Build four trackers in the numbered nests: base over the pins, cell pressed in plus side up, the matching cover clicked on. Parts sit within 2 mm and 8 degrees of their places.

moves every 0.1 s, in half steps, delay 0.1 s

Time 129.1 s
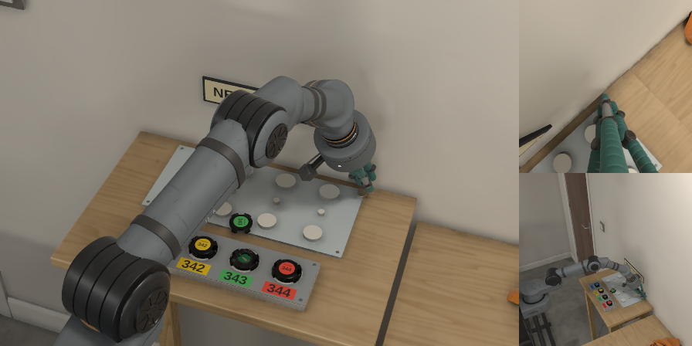C543 R555766530535588531590477463012e497680463

R505510504
R498512501
R499514498
R494512492
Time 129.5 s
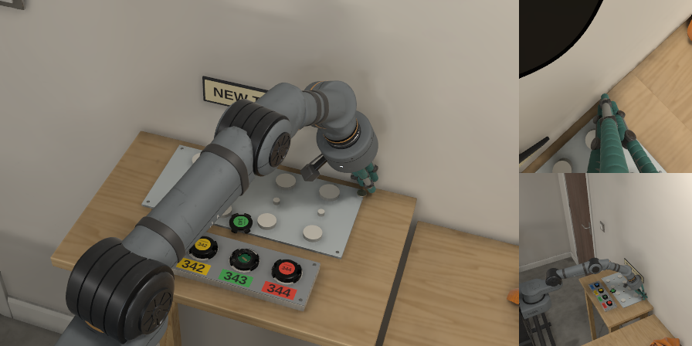C543 R556768531536588531590477463012e498682463

R490504485
R481502476
R478500471
R477500470
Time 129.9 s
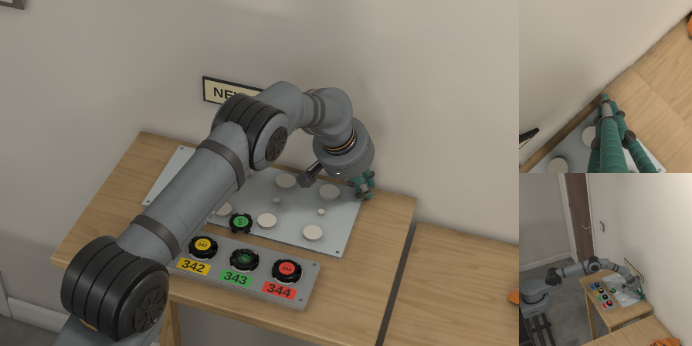C543 R554769528536588531590477463012e496678463

R477500470
R477500470
R477500470
R477500470
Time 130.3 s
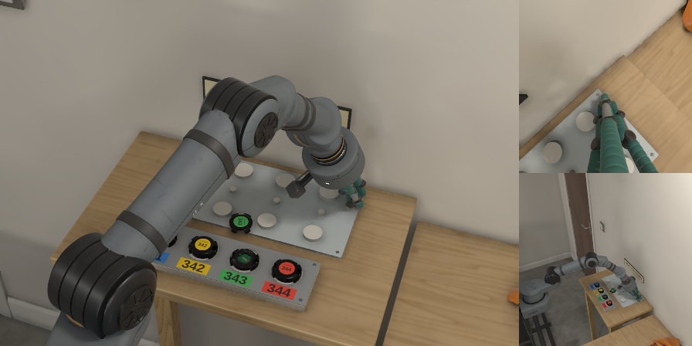C543 R549769521536588531590477463012e493670461

R477500470
R480500470
R478502471
R478500471
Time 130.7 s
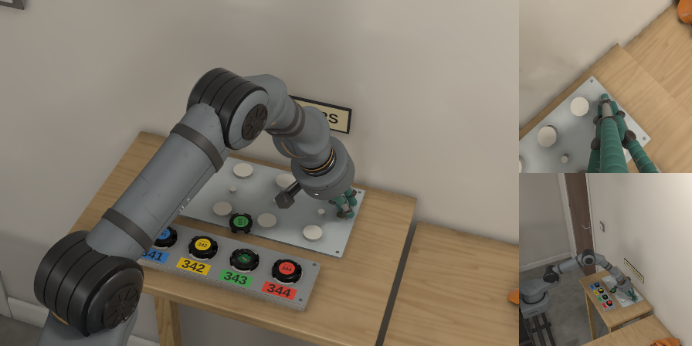C543 R543769514536588531590477463012e488664458

R479500473
R482500478
R488502482
R493502490
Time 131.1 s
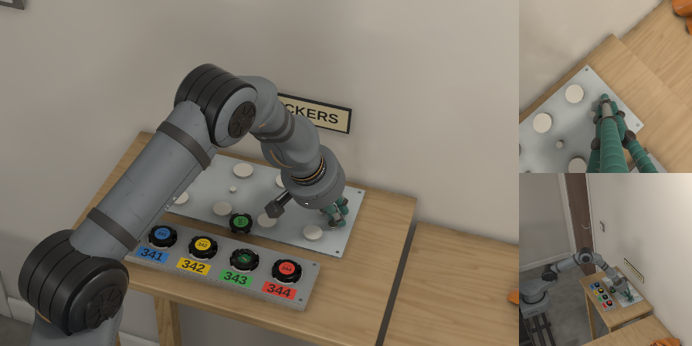C543 R540769509536588531590477463012e486662456

hold
hold
R500500500
R500498500498500501516
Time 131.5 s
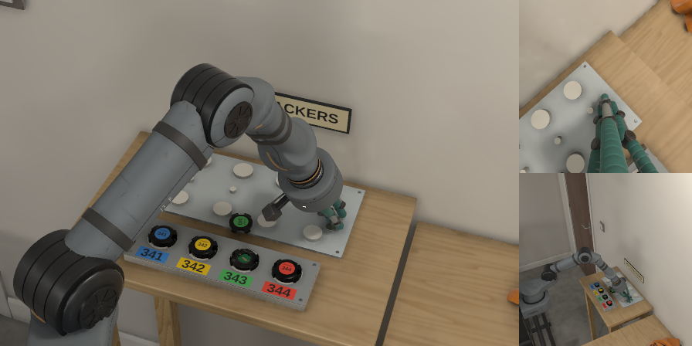C543 R539769508536588531590477463012e485661456

R500488500
R502480499495500503500
R501484497486498515500e528486502
R497494495477496526500e546504507
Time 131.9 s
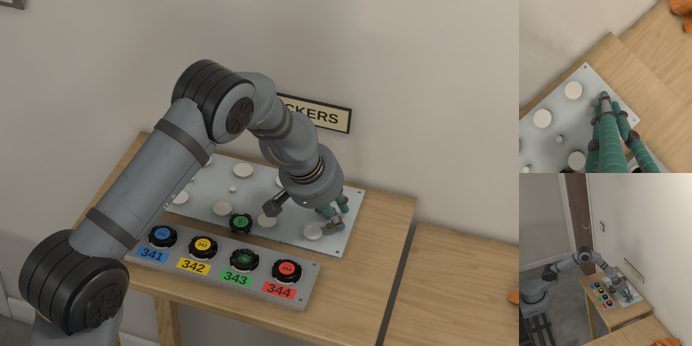C543 R539767508535589529590477463028e486659456

R492500496471494532500
R491502494469494536500
R489502495472494534500
R492504496479496526500
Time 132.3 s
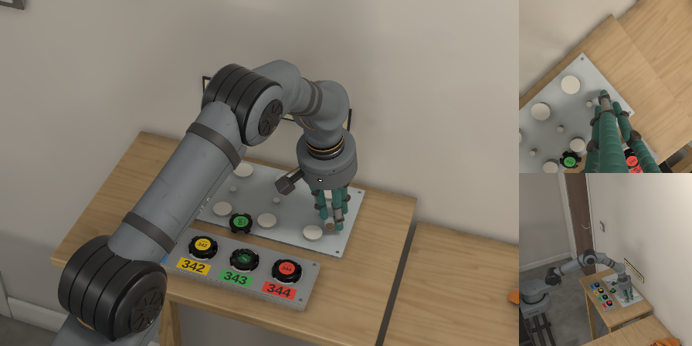C543 R537766507510599508595492470028e499669459

R495504496487498516500
hold
hold
R500502500
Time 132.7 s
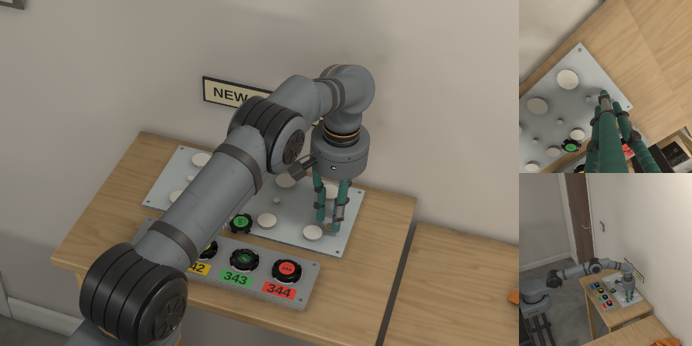C543 R536766506500600500596500472028e502678460

R499510498
R499518498
R497518499
R498514501
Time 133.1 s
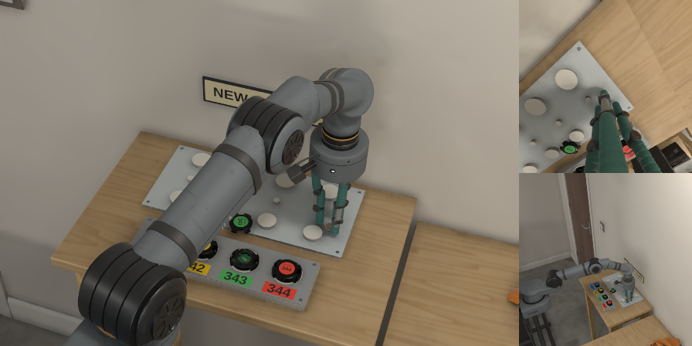C543 R536768506500600500596500472028e502678460

R500508500
hold
hold
R502502499499498498500
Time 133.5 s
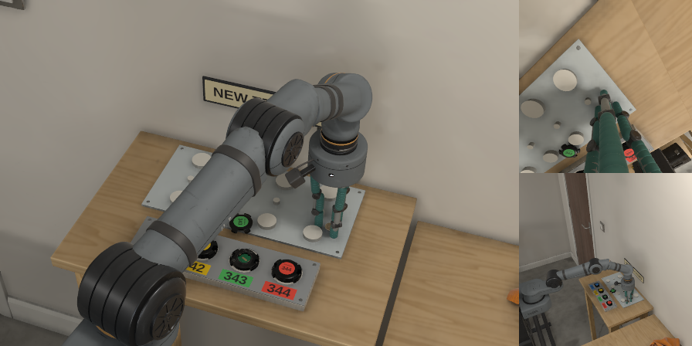C543 R536770506500600500596500472028e502679460

R502502499499498498490
R500502500500500500484
hold
hold
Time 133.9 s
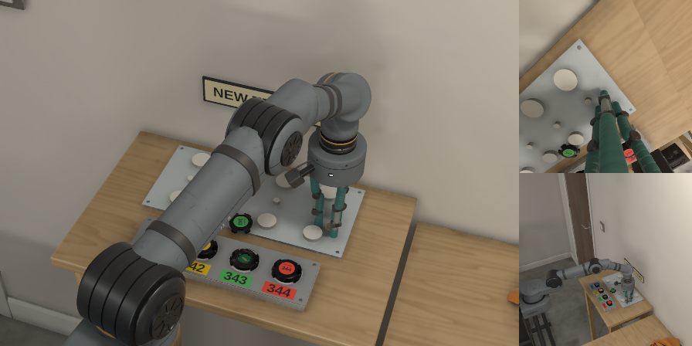C543 R535770506501600500596499473024e502679460

hold
R500500500
hold
R500500500500500500490
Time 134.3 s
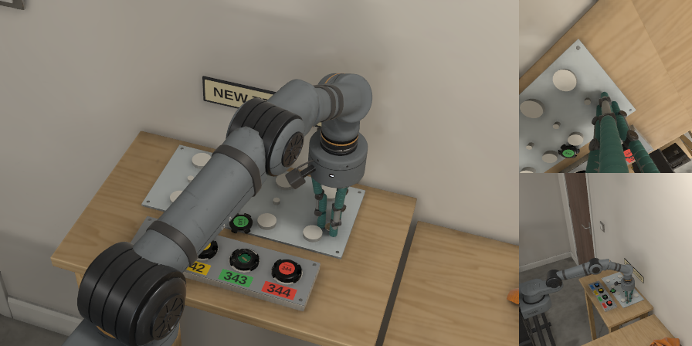C543 R536770506501600500596499473019e502679460

R500498500
R500482500
R496464498
R475454485
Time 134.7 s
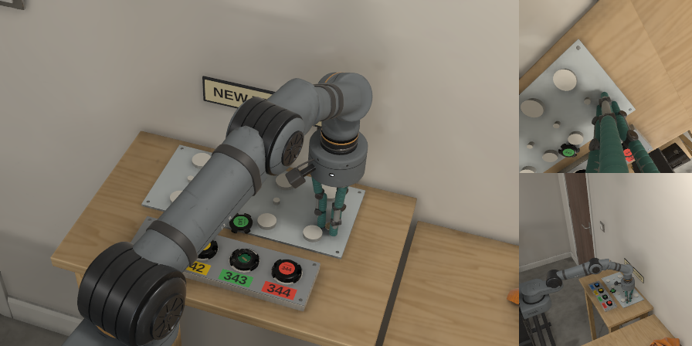C543 R536768506501600500596499473018e502676460

R449454472
R423468458
R408486447
R402498442
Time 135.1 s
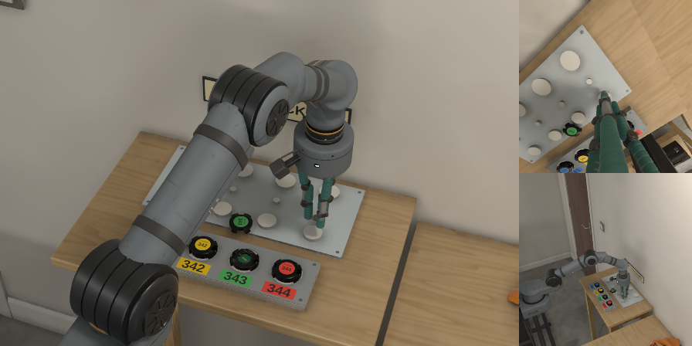C543 R524760499501600502596499473018e491655456

R402502442
R405504444
R413506448
R436512459
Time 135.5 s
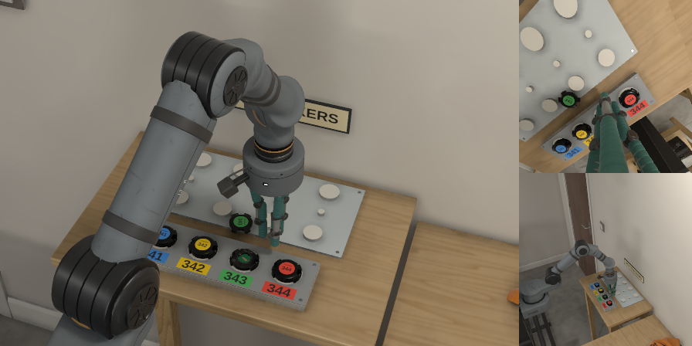C543 R503760488501600501596499473018e479644451

R460518474
R482516488
hold
hold
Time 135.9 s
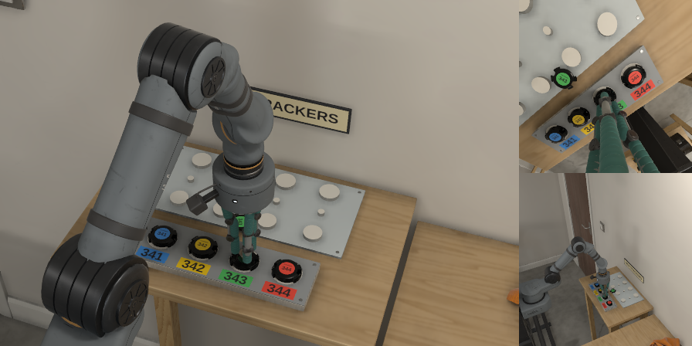C543 R496763483501600500596499473018e476643452

hold
R500506500
R501512502
R501512502
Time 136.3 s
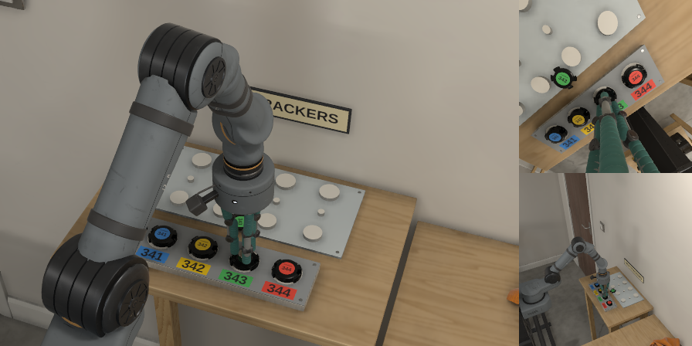C543 R495764483501600500596499473018e476643452

R501510502
hold
hold
R499500498
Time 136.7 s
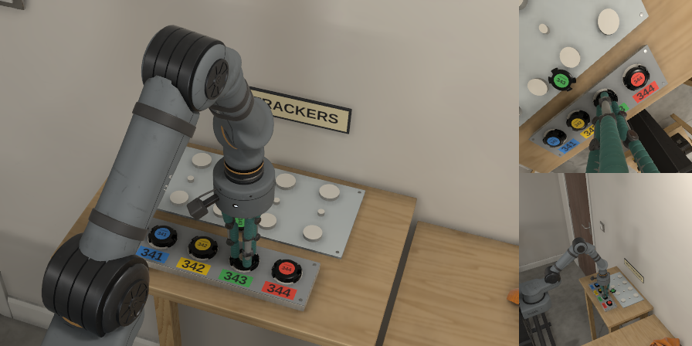C543 R496766483501600500596499473018e477645453

hold
R500500500500500500510
R500500500500500500508
hold
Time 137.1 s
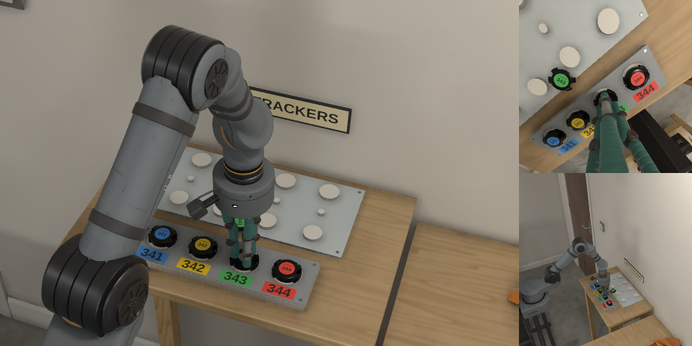C543 R496766483501600500596499473024e477645453

hold
R500500500
R500498500
R500494500498500501500
hold
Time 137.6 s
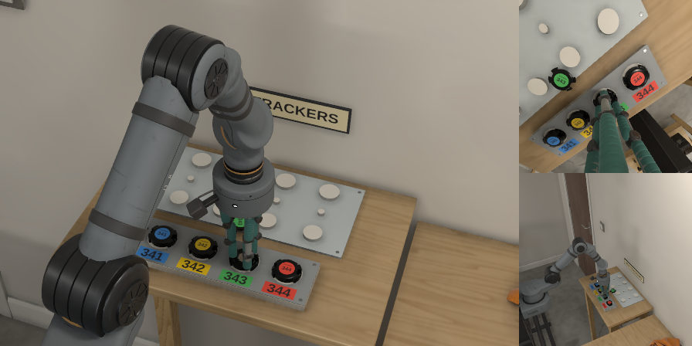C543 R495765483500600500596500473027e477644453

hold
hold
R500500500500500500473
hold
hold
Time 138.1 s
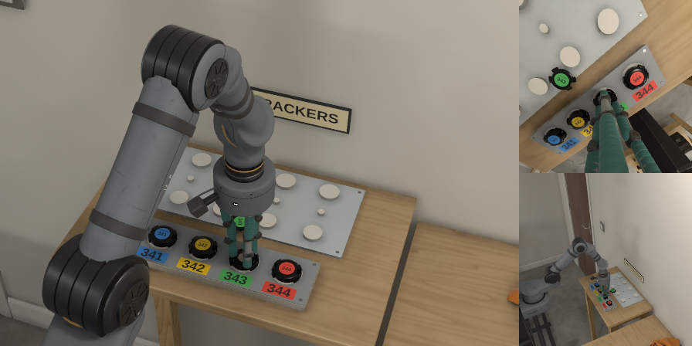C543 R495765483500600500596500473024e477644453

hold
hold
hold
R500504500
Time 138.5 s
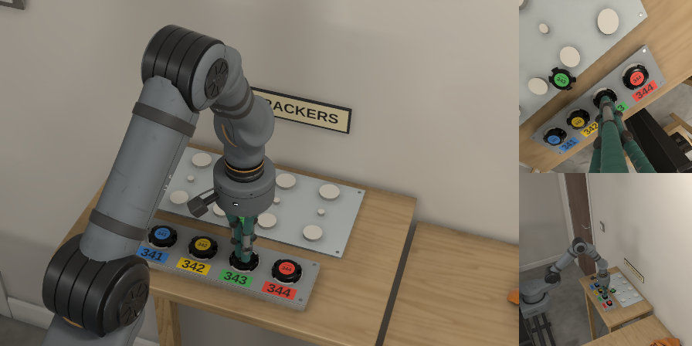C543 R495765483500600500596500473002e477644453

R500510500
R500514500
R500514500
R500516500
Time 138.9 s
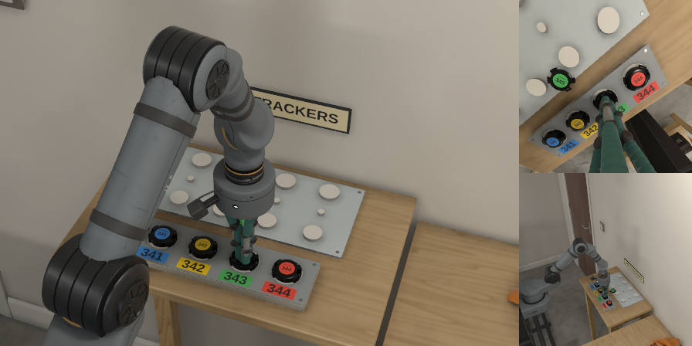C543 R495766483500600500596500473002e477645453

R500520500
R500524500
R500526500
R500528500
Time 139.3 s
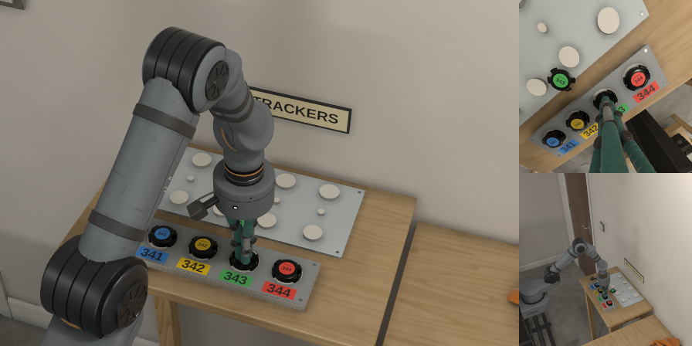C543 R496766483500600501596500472002e478645454

hold
hold
R502498503
R501494502
R500494500
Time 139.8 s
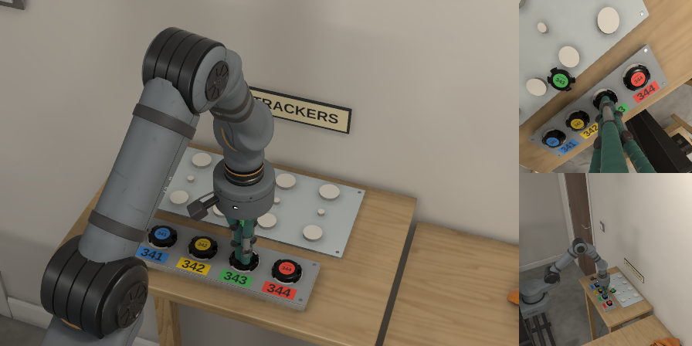C543 R496766483500600500596500472002e477645453

hold
hold
hold
hold
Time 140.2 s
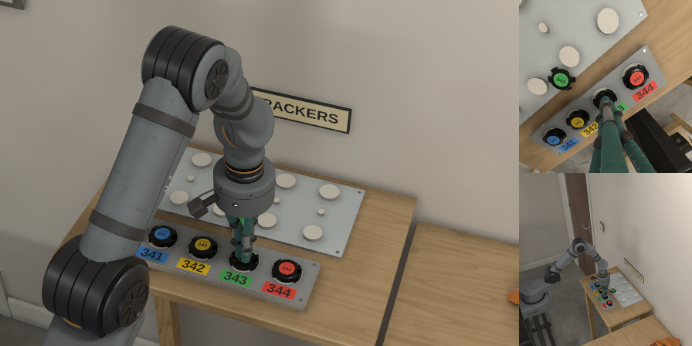C543 R496765483500600500596500473002e477645453

hold
R500490510500496500540
R498482526502492499540
R497486553503486498540
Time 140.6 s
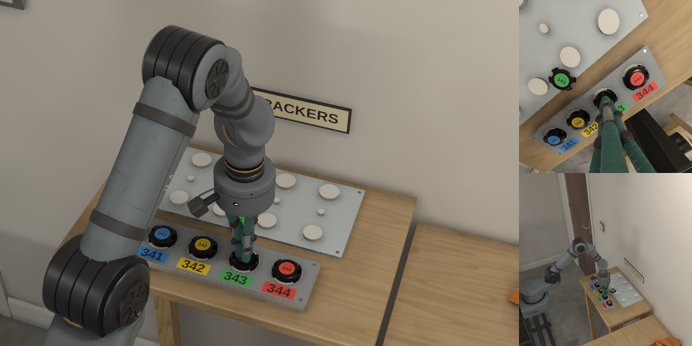C543 R496764484500600500596500474003e477645453

R495494574505480497540
R494502587505476497540
R494508587505476497533
R498518564505480497500
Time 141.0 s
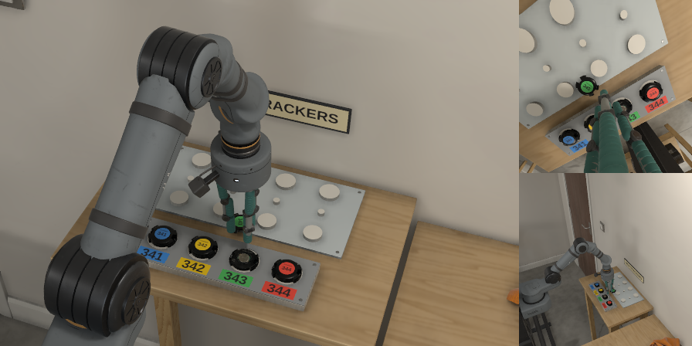C543 R494763501502600503599498489038e474651460

R499524537505488497500
R500518514503494498500
hold
hold
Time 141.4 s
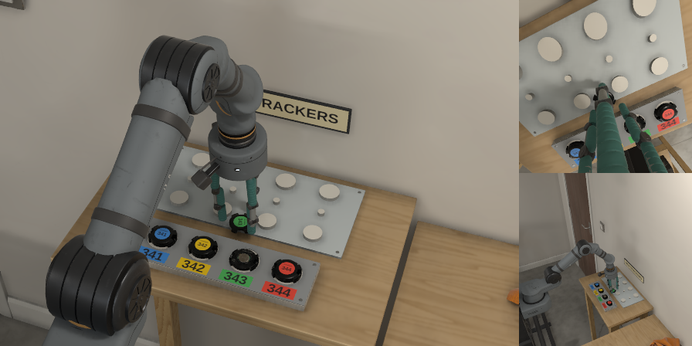C543 R494767508504600504600496497057e474655463

hold
hold
R500508500
R502516499
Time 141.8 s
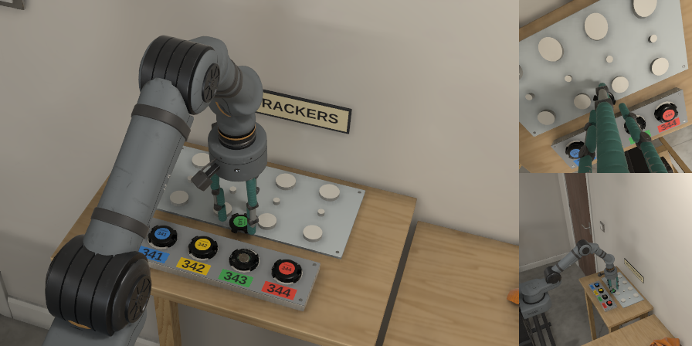C543 R494767508504600505600496498057e474655463

R502516499
R501512502
hold
R500502500
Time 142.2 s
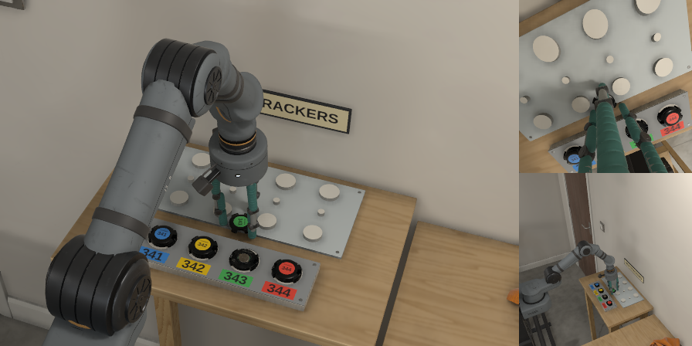C543 R494770508504600505600496497057e474657464

hold
hold
R500500500500500500489
hold
hold
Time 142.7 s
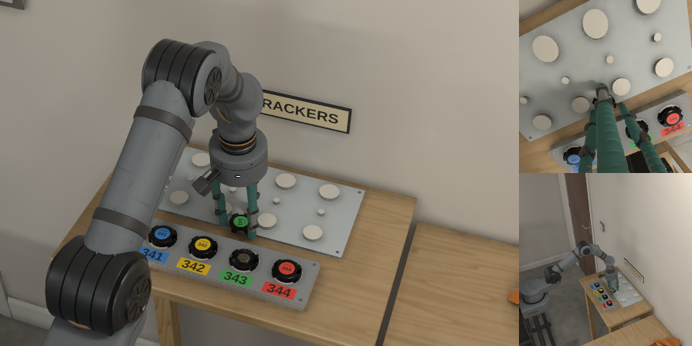C543 R495770508504600505600496497054e474657464

hold
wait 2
R500498500500500500496
R500482500
R501466497500498500500
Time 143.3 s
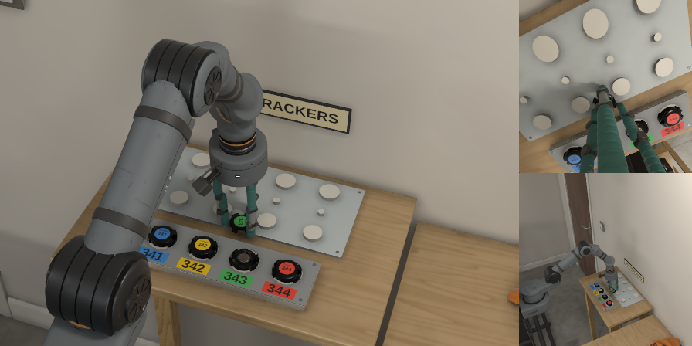C543 R494769508504600505600496497049e474656464

R501462487500478500500
R500468476498458501500
R503476466498444501500
R503486459497438502500
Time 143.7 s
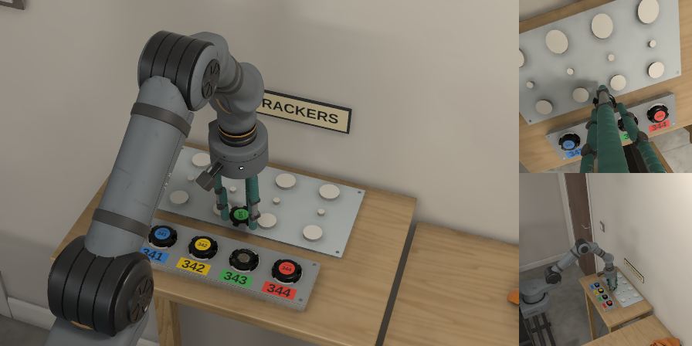C543 R495762504503600506598496519049e475649459

R503492454498436501500
R503496454498434501500
R503500452497434499500
R503502452498436501500
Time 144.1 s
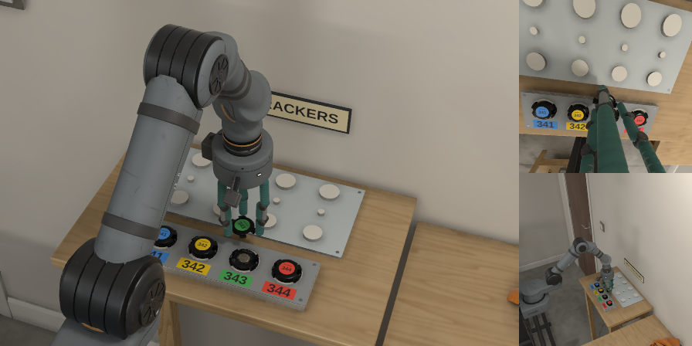C543 R495760496500600506582496558049e477645454

R503504454498438501500
R503506459500442500500
R502512472500456500500
R500516483498470501500
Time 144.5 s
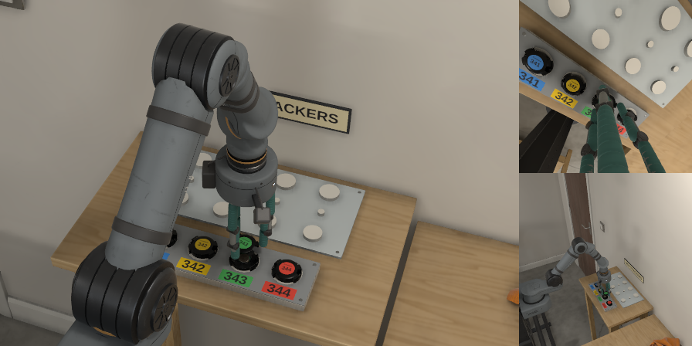C543 R496761486499600505547496588049e481641450

R500512493498484501500
hold
hold
hold
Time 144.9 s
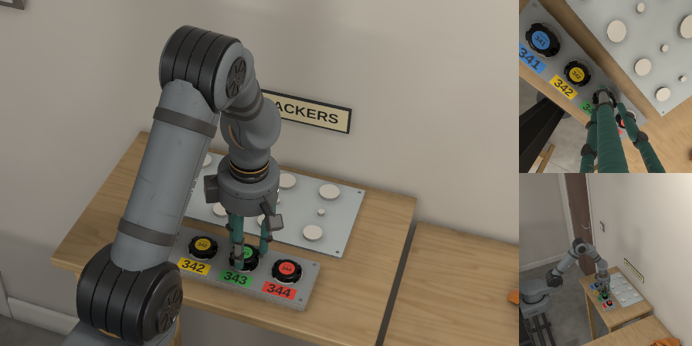C543 R496763484497600504534497594049e482642450

R498504501500502500500
R498508501
R498512501500502500500
R500512500
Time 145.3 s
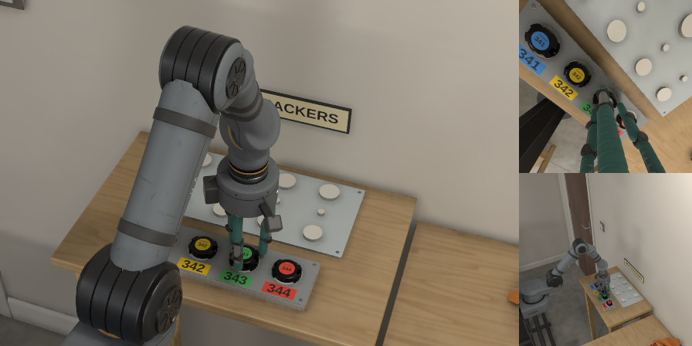C543 R496764484497600504535497594049e483643450

hold
R500502500
hold
hold
R500500500500500500510
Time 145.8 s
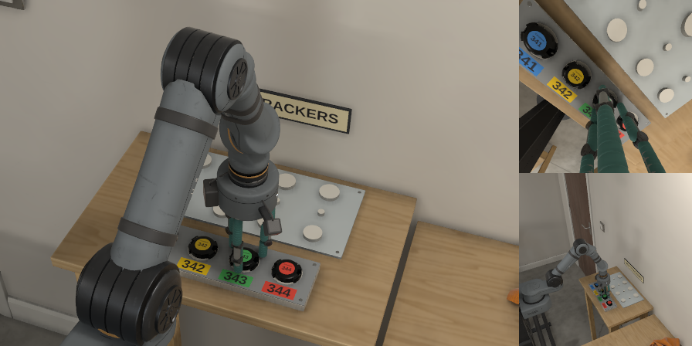C543 R496766484497600504535497594049e483644451

R500500500500500500508
hold
hold
R500496500
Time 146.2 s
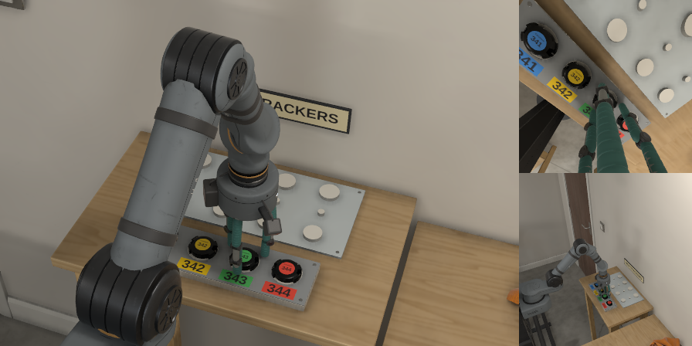C543 R496766484497600504535497594057e483644451

R500488500
R499488498499500498500
R498494497495500496500
R498500497492500496500
